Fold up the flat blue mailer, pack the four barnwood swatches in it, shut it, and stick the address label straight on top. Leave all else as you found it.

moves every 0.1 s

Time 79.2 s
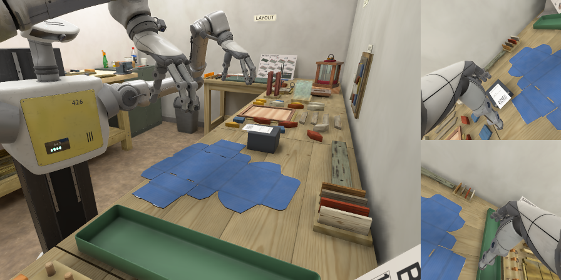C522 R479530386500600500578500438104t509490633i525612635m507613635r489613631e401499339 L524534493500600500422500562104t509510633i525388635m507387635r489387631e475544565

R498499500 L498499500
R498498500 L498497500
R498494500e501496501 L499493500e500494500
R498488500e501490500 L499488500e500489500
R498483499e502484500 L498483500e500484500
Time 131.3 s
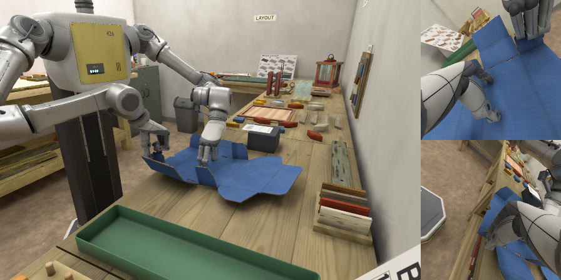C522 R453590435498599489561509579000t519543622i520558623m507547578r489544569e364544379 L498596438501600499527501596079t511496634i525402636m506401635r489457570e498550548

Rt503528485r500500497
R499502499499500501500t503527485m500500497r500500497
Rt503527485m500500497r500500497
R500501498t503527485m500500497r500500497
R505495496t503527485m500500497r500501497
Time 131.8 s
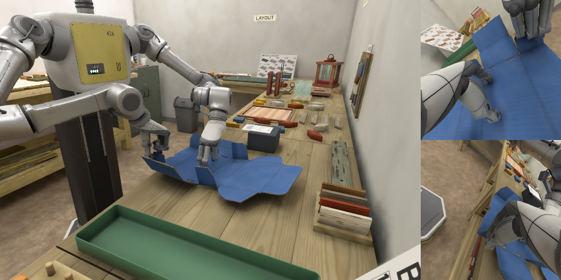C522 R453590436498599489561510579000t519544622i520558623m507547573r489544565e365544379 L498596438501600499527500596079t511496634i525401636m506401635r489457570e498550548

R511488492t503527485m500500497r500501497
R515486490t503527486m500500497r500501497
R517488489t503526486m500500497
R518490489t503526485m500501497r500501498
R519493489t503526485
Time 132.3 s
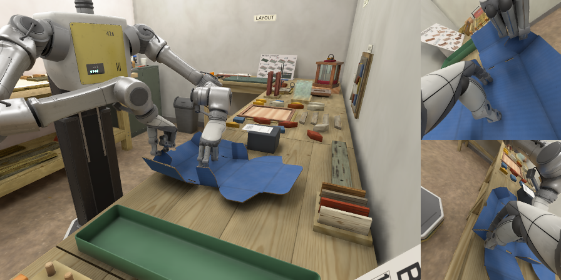C522 R461585431497599489561510579000t519544622i520558624m507548568r489545561e371540377 L498596438501600499527500596079t511496634i525401635m505400635r489457570e498550548

R520498489t503526485m500501499r500502499
R520503488t503526485 L499515504
R519507487t503526486
R518512488t503527486
R516516489t503527486
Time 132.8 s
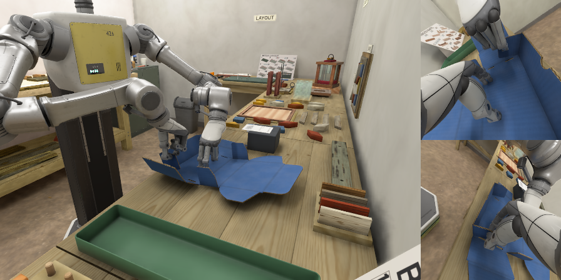C522 R470587425497599490561510579000t519543621i520557623m507548568r489547560e377539379 L498596438501600499527500596079t511496634i525401635m505400635r489457570e498550548

R513518490t503527486i505475482 L499513504
R508515494t503527486 L499502504
Rt503527486 L499492504
Rt503527486 L499490503t500500499
Rt503528486 Lt500501500m501501500r500500501
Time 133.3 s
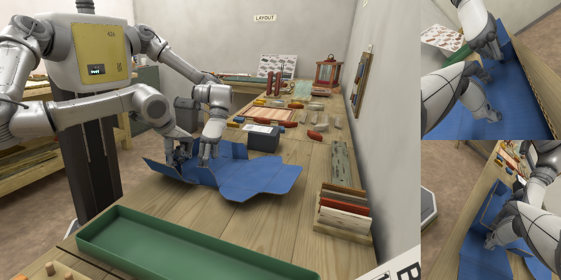C522 R474590423497599490561510579000t519543621i520557623m507548568r489547560e379540380 L498594439500600500527500596080t511496634i525401636m506400636r489457570e499549549

Rt503528486
Rt503528486 Lt500501500
Rt503528485 L500499501
Rt503528485 L500490501500501501500t501497500i500504500m500504500
Rt503528485 L500477501501504502500t501494500i500507500m500507500
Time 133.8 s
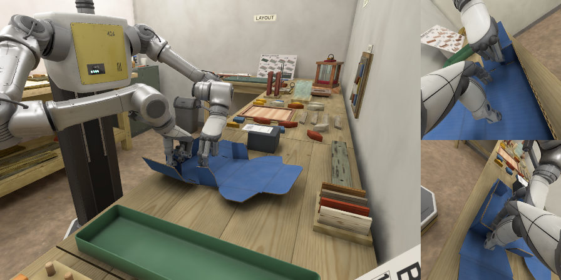C522 R474590423498599489561510579000t519543621i520557623m507548568r489547560e379540380 L498591439499600500529500596077t511496634i525403636m507402636r489457571e500548549

Rt503528486 L501469501501506503500t501491500i500510500m500510500
Rt503528486 L504468503501506503500t502489500i500510500m500511500
Rt503528486 L510473508502506504500t502489500i500511500m500511500
Rt503528485 L516478512502506504500t502490500i500511500m500511500
Rt503528485 L522485515502505504500t502491500i500511500m500511500
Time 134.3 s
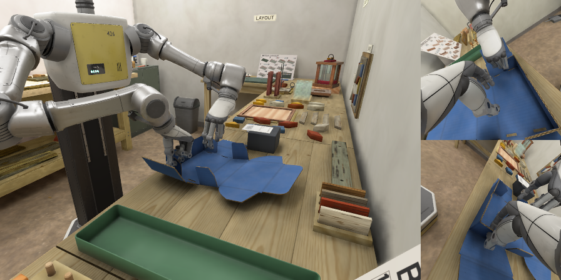C522 R474590423498599489561510579000t519543621i520557623m507548568r489547560e379540380 L504577443493600503539500592045t513480634i525420636m507419636r489457571e505538548

Rt504528485 L525491517501505503500t501491500i500505500m500506500
Rt504528486 L525494518501506503500t500498500i500505500m500505500
Rt504528486 L525494519502506503500t500497500
Rt504528486 L525495519502506504500t500499500i500502500
Rt504528485 L525495518502505503500t501488498i500506499m500506498r500500499
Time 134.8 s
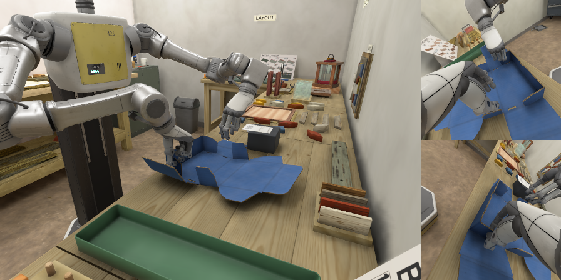C522 R474590423498599489561510579000t519543621i520557623m507548568r489547560e379540380 L516574451488599506548500588032t514475634i525426636m507426636r489457571e508532551

Rt504528485 L517496513501504502500t500499500i501500500m500500499r500500501
Rt504528485 L507498506t500500501i500499500m500499500
Rt504528486 Lt499504501r500500501
Rt504528486
Rt504528486
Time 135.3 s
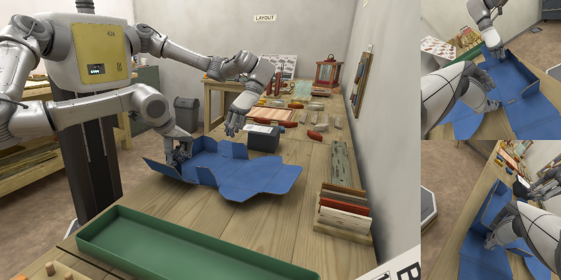C522 R474590423498599489561510579000t519543621i520557623m507548568r489547560e379540380 L521573455486599508551501586030t515473634i525426635m507426635r489457572e509530551

Rt504528485
Rt504528485 L500502500501500501500t501496500i500502500m500502500
Rt504528486 L504512498502500503500t501494500i500505500m500505500
Rt504528486 L507522496503500504500t501494500
Rt504528486 L508525495504500505500t501495500i500505500m500505500
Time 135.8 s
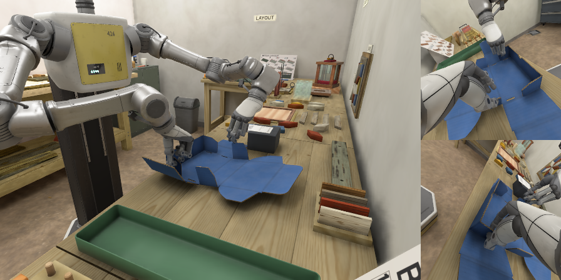C522 R474590423498599489561510579000t519543621i520557623m507548568r489547560e379540380 L523580454481598511552500586020t516467634i525431635m507431635r489457572e508531546

Rt504528485 L507525496504500505500t501496500i500505500m500505500
Rt504528485 L507525496504500505500t501496500i500505500m500505500
Rt504528485 L506522497503501504500t501496500i500505500m500505500
Rt504528485 L503511499501501502500t501496500i500505500m500505500
Rt504528486 L500502501t501496500i500505500m500505500
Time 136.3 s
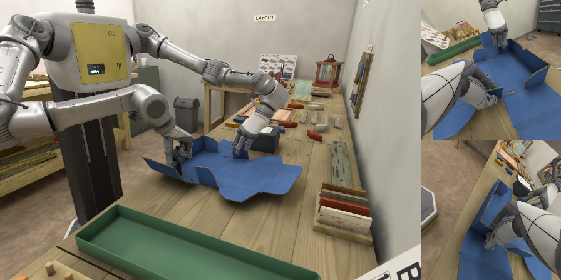C522 R474591423498599489561510579000t519543621i520557623m507548568r489547560e379540380 L526590452473595517552500585007t517461634i525438636m507438635r489457572e505532534

Rt504528486 Lt501496500i500506500m500505500
Rt504528485 Lt501496500i500506500m500505500
Rt504528485 Lt500498499i500502499m500502499
Rt504528485 L498500501499499498500t502482493i498508496m499509495r500500498
Rt504528485 L497500502496499492500t504467483i496514492m498515490r500500497
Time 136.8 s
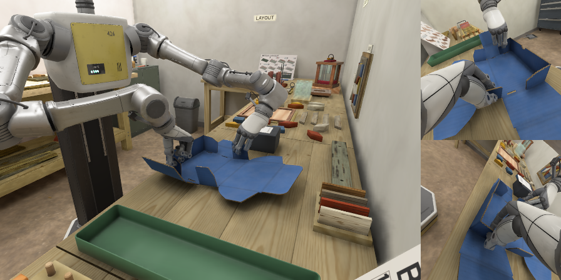C522 R474591423498599489561510579000t519543621i520557623m507548568r489547560e379540380 L526590452476596515552499586000t517458634i525444635m507442635r489457571e505533535

Rt504528485 L496498504492500486500t505460477i495518490m498519488r500500497
Rt504528486 L493498505489500482500t505462478i496518491r500500497
Rt504528485 L492499506487500480500t505463479m500520488r500500497
Rt504528485 L491499507487500480500t504463479r500500497
Rt504528485 L490500508488500480500t504464480i496519491r500500497
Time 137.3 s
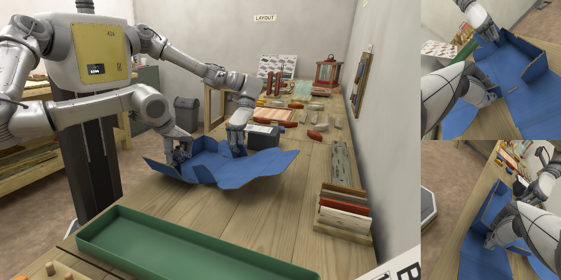C522 R474591423498599489561510579000t519543621i520557623m507548568r489547560e379540380 L523589453511599494552499586000t518456633i524443635m506442635r489457566e505540557

Rt504528485 L489502508488500480500t504464479r500499497
Rt504528485 L489503508488500480500t504464479r500499497
Rt504528485 L489505508488500481500t504464479m499520487r500499497
Rt504528485 L489506507489500483500t504464480
Rt504528485 L489507507490500484500t503464480r500499498
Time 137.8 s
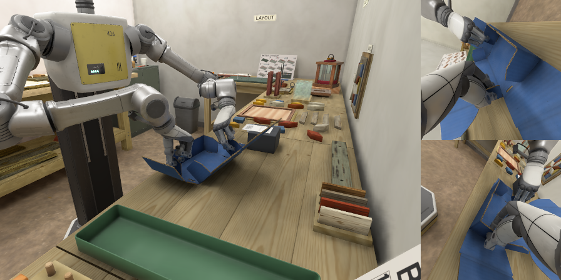C522 R474591423498599489561510579000t519543621i520557623m507548568r489547560e379540380 L519589456543586474552500585000t518455633i524443635m507442635r489455561e498550574

Rt504528485i505476483 L490508507490500484500t503464480
Rt504528485 L490509507491500484500t503464480r500498499
Rt504528485 L490510507491499484500t503464480
Rt504528485 L491512507491499485500t503464480
Rt504528485 L492513507492500486500t503464480
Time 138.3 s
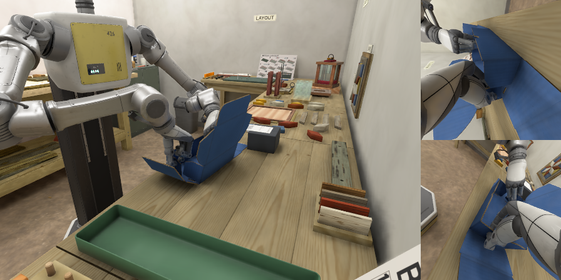C522 R474591423498599489561510579000t519543621i520557623m507548568r489547560e379540380 L514592458565565460552500585000t518456633i524443635m507443634r489453560e483565583

Rt504528485 L493513506492500486500t503464480
Rt504528485 L494513505493499488500t503464480m498519489
Rt504528485 L496510504496499493500t502464480
Rt504528485 Lt505463479i496520490m498518489
Rt504528485 Lt505463479
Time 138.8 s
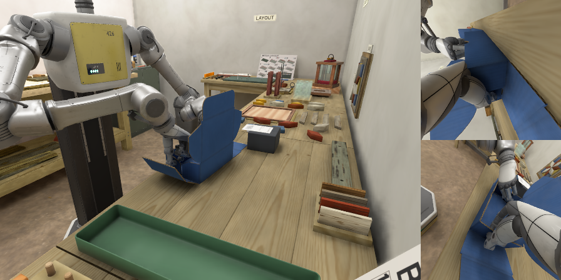C522 R473590423498599489561510579000t519543621i520557623m507548568r489547560e379540380 L513593460573552455552501586000t518455633i525443635m507443634r489453560e471574586

Rt504528485 Lt505463479
Rt504525487i505478485 Lt505463479
Rt502512495i502489494 Lt505463479
R500503500t500499500i500500501 Lt505463479
Ri500501500 Lt505463479
R499503500 Lt505463479
R499501500500500500500t500499500i500501500 Lt505463479
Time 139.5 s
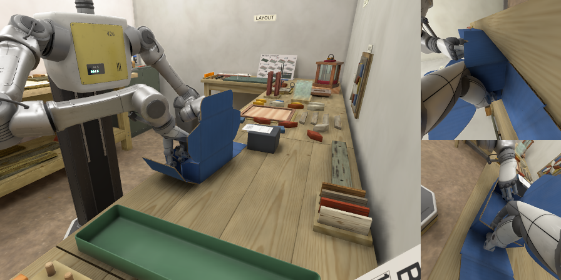C522 R473591423497599489561510579000t518541621i520558623m507548568r489547560e379541380 L512593460573552455552501586000t518456633i526443635m507443634r489453560e471574586

Ri500502500 Lt505463479
Rt499494500i499507500m500500502r500499502 Lt505463479
Rt498490500i498511500m500499506r500498505 Lt505463479
Rt499492501m500500506r500499506 Lt505463479
Rt499496501m500500507r500499506 Lt505463479
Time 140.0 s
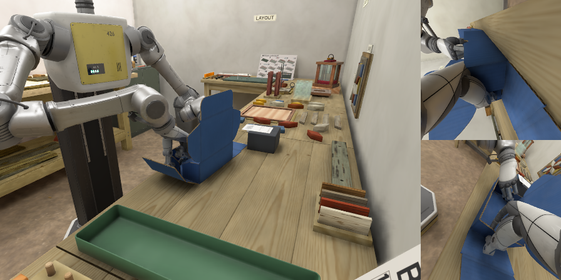C522 R473591423497599489561510579009t517532622i518569623m507547573r489545565e379540380 L512593460573552456552501586000t518456633i526443635m507443634r489453560e471574586

Rm500500506r500499505 Lt505463479
Rm500499505r500498504 Lt505463479
Rm500500502r500499503 Lt505463479
R500499500m500500502 Lt505463479
R500498500r500500501 Lt505463479
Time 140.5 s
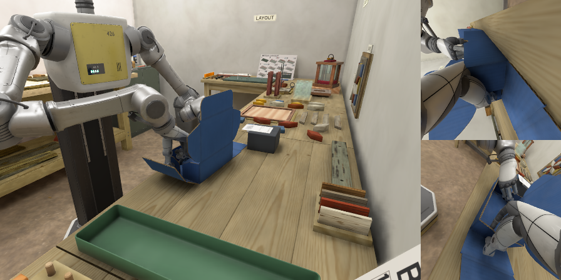C522 R473591423497599489561510579011t517532622i518570623m507547580r489544571e379540380 L512593460573552456552501586000t518456633i526443635m507443634r489453560e471574586

Lt505463479
R500499501 Lt505463479
R500498501 Lt505463479
R500489501 Lt505463479
R499475500 Lt505463479
